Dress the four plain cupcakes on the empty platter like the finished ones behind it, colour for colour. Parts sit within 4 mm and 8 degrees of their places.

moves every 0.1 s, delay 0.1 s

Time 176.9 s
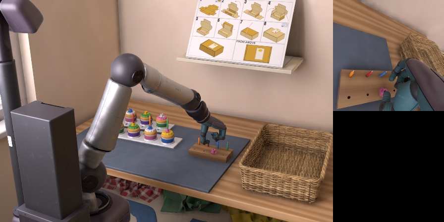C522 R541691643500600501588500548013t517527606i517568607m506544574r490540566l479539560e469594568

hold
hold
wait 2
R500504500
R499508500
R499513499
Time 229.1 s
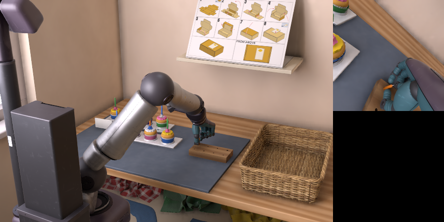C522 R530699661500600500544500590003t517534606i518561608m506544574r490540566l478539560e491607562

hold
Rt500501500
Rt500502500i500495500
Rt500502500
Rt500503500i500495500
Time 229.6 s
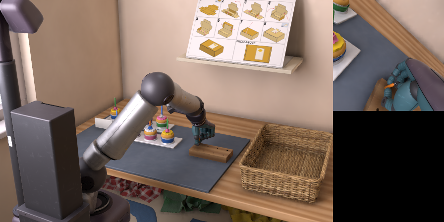C522 R530700661500600500544500590000t517536607i519556608m506544574r490540566l478539560e491607562

Rt500499499i500499499
Rt501501498i501498498m500500498r500500498l501500498
Rm500500497r500500497
Rt500503499i500498499m500500497l501500497
Ri500498500m500500497r500500497
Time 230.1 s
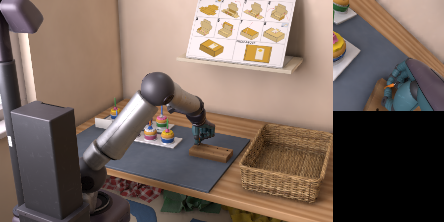C522 R530700661500600500544500590000t518536606i519554607m506544572r490540564l479539558e491607562

Rm500500497r500501498l500501498
Rr500501498
Rl500501499
R500496500
R500489500
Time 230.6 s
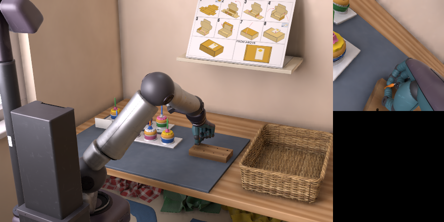C522 R530699661500600500544500590000t517536606i519554608m506544568r490541561l479540555e491607562

R500480500
R499472499
R493466504501500500500
R485461512
R473461524e484489509
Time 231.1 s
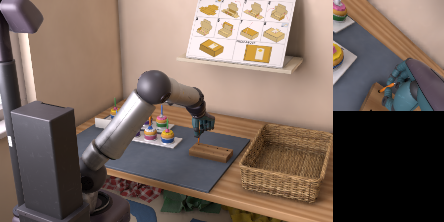C522 R528688663500600501544499590000t517537606i519554608m506544568r490541561l479540555e487604560

R462466534e482489519
R455475542501500499500e482491527
R451482546
R449488547
R449491547501500500500
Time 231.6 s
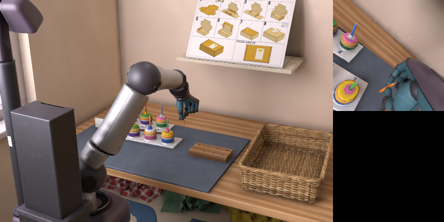C522 R511678680500600502544498590000t517537606i519554608m506544568r490541561l479540555e480600571

R448494547502500500500
R448496547
R449497547502500499500e488507540
R449499547
R449500547
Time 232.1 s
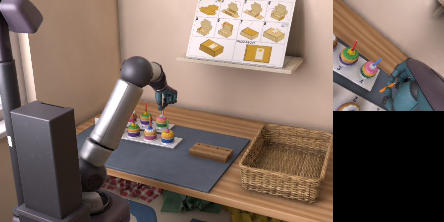C522 R489676702501600503544497590000t517537606i519554608m506544568r490541561l479540555e474602588

R448501547502500500500
R448501547
R449502547
R450504546501500499500e481524546
R452505545
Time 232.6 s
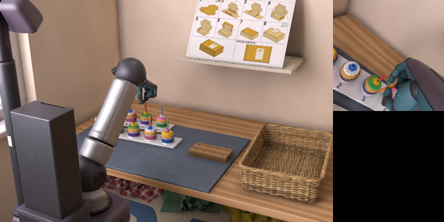C522 R468677723501600505544495590000t517537606i519554608m506544568r490541561l479540555e467609607

R458506538502500499500
R468505529
R480503517
R491501508
Rt501502499i500497498
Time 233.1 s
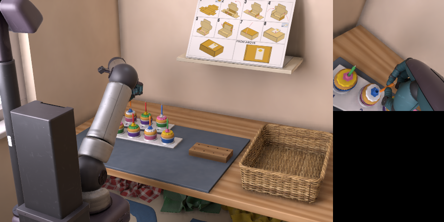C522 R456680735502600506544494590000t517537606i519554608m506544568r490541561l479540555e460616619

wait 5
R501498498
hold
hold
hold
R501502499
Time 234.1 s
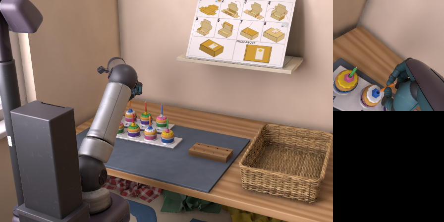C522 R456679735502600506544494590000t518536606i519554608m506544568r490541561l479540555e460616619

R501504499
R501507499
R501507499
R501507499
R501506499
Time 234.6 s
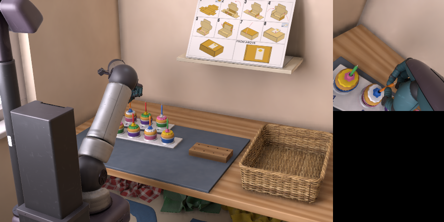C522 R456682735502600506544494590000t518536606i519554608m506544568r490541561l479540555e461617620

R500505499
R500505498
hold
R501502498
R501501499
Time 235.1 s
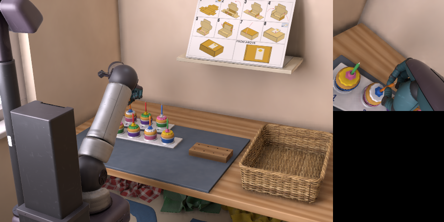C522 R456684735502600506544494590000t518537606i519554607m506544568r490541561l479540555e460617620

hold
hold
hold
R500501498
Rt501505499i501495498m500500498r500501498l500500498
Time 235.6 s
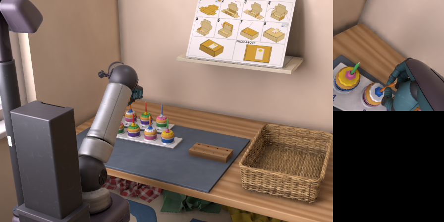C522 R456684735502600506544494590000t518537606i519554607m506544568r490541561l479540555e461617620

R500503498m500500497r500500497
R501504498l500501498
R501505498i501495497m500500497r500501497l500501498
R501505499
R500505499
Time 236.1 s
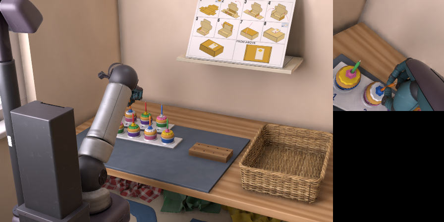C522 R456686735502600506544493590000t518537606i519553607m506544564r490542557l478541552e461617620

R500504499m500501498r499501499l500501499
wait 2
Rt501503498i501496498
Rt500501500i500499500
Rt500499500i500501500m500500501
Rt500497500i500503500
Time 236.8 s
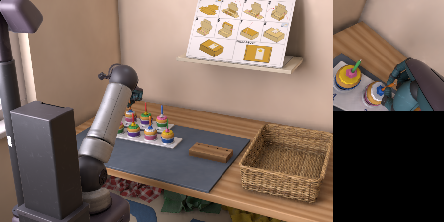C522 R456686735502600506544493590000t518537606i519554607m506545562r489543556l478542551e461617620

Rt500495501i499505500
Rt500492502i499509500m500499505r501498503l500499501
Rt500496500i499507500m500500506r501497504l501497504
Rm500500506r500498507l501497506
R500498499t500501499m500500506l500499504
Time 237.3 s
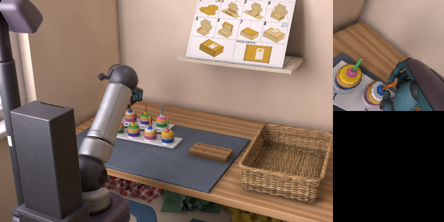C522 R456687735502600506544494590009t518530607i518563607m506544568r490540560l478540554e461618620

R500491499m500499505r500500504l500500502
R500482498t499494500i499507500l500500502
R501468498t497482505i497518505r500500502
R503456495499500501500t497483509i498518508r500500502
R509448486498500501500t497485508i498514507l501500501e506488486
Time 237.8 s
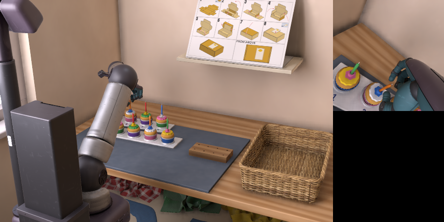C522 R456680735502600506544494590024t516520609i516575611m506543574r490540565l478539558e460616619

R516447475i499506504l501500501e510482476
R524454462498500500500e515475465
R529464452497500501500e515472457
R532473448t501500500m500500501e514472453
R532481449497500501500
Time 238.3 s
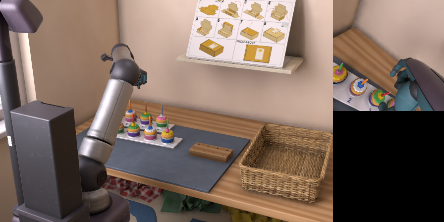C522 R464661722501600503544497590040t514509615i515584616m506543574r490540566l479539559e465605603

R526488458
R519494469
R511497482
R505499491499500500500
hold
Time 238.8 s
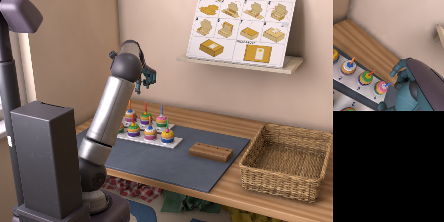C522 R472657707500600501544499590040t515509615i515584616m506543575r490540566l479539559e466600592

hold
hold
hold
hold
hold
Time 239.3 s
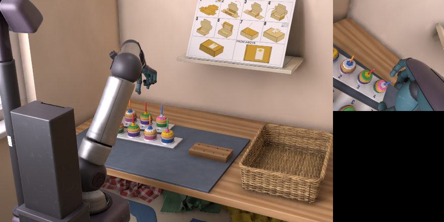C522 R472658707500600500544499590040t515509615i515584616m506543575r490540566l479539559e466600592

hold
hold
hold
hold
hold
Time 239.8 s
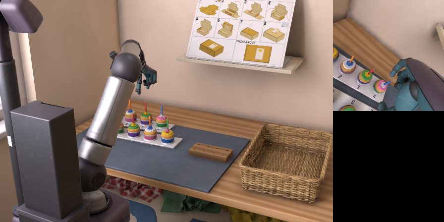C522 R473658707500600500544499590040t515509615i515584616m506543575r490540566l479539559e466600592

done
